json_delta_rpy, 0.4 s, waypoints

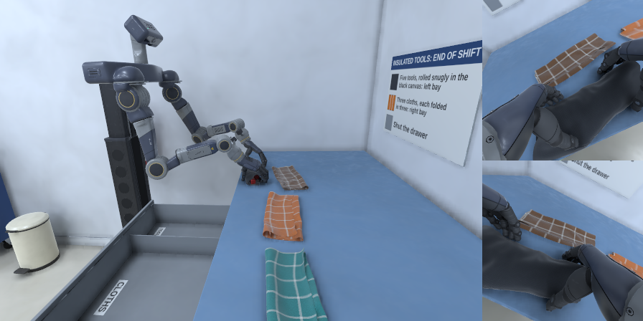R 553 -80 837, 5 26 -96, 100 0 6, 93, tips 15 -7 125, 21 101 126, 4 101 125, -13 102 122, -27 100 105. L 541 61 848, -12 -26 -96, -99 0 12, 84, tips 15 3 124, 21 -96 126, 4 -96 125, -13 -97 122, -28 -97 106. Base. Camera 631 -1213 1282, -12 95 -30, 99 11 -4

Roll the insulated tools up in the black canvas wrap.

{"right": {"position": {"x": -0.2, "y": 0.0, "z": 0.0}, "rotation": {"roll": 0.0, "pitch": -0.6, "yaw": 0.0}, "grip": 0.96, "thumb": {"thumb_x": 0.1, "thumb_y": 0.9, "thumb_z": 0.1}, "index": {"index_x": 0.0, "index_y": -0.1, "index_z": 0.0}, "middle": {"middle_x": 0.0, "middle_y": -0.2, "middle_z": 0.0}, "ring": {"ring_x": 0.1, "ring_y": -0.2, "ring_z": -0.1}, "little": {"little_x": -0.3, "little_y": 1.6, "little_z": -0.3}}, "left": {"position": {"x": -5.5, "y": 0.1, "z": 0.5}, "rotation": {"roll": 0.0, "pitch": 0.1, "yaw": 0.0}, "grip": 0.99, "thumb": {"thumb_x": 0.0, "thumb_y": 5.8, "thumb_z": 0.0}, "index": {"index_x": 0.0, "index_y": -6.0, "index_z": 0.0}, "middle": {"middle_x": 0.0, "middle_y": -6.1, "middle_z": 0.0}, "ring": {"ring_x": 0.0, "ring_y": -6.3, "ring_z": 0.0}, "little": {"little_x": -0.1, "little_y": -4.5, "little_z": -1.8}}, "base": {"forward": -0.1, "left": -0.1, "turn_left": 0.0}}
